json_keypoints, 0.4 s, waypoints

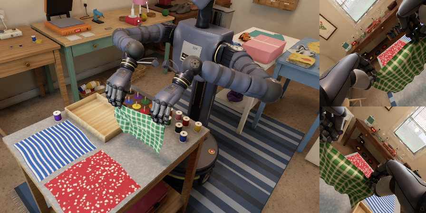R 671 88 1002, 22 7 -97, 90 37 23, 0, tips 16 44 122, 21 58 125, 4 55 124, -13 53 122, -27 54 109. L 630 256 1012, 24 4 -97, -97 1 -24, 0, tips 16 -46 121, 21 -58 125, 4 -56 124, -13 -53 122, -28 -55 109. Base. Camera 1101 669 1525, -61 -53 -59, -69 72 7
{"right": {"points": [644.3, 80.5, 1119.2, 661.9, 84.7, 1000.2, 679.9, 92.1, 1004.8], "thumb": [16.1, 44.0, 122.0], "index": [21.0, 57.8, 124.7], "middle": [4.3, 54.7, 124.1], "ring": [-12.8, 52.8, 121.6], "little": [-27.1, 54.4, 109.4]}, "left": {"points": [601.5, 250.6, 1128.5, 620.2, 255.9, 1009.7, 639.6, 255.7, 1014.4], "thumb": [15.9, -46.0, 121.4], "index": [21.1, -57.8, 124.6], "middle": [4.1, -55.6, 123.8], "ring": [-12.7, -53.4, 121.6], "little": [-28.1, -55.5, 109.4]}, "base": [0.0, 0.0, 0.000]}

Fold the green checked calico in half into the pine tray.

{"right": {"points": [644.2, 80.5, 1119.3, 661.9, 84.7, 1000.2, 679.9, 92.0, 1004.8], "thumb": [17.5, 58.3, 115.8], "index": [19.8, 46.5, 120.6], "middle": [4.5, 51.2, 122.4], "little": [-27.2, 54.3, 109.4]}, "left": {"points": [601.4, 250.7, 1128.5, 620.1, 255.9, 1009.7, 639.5, 255.8, 1014.4], "thumb": [17.1, -59.1, 115.3], "index": [20.3, -46.8, 120.5], "middle": [4.4, -52.7, 122.5], "ring": [-12.7, -53.8, 121.6], "little": [-27.9, -56.3, 109.4]}}
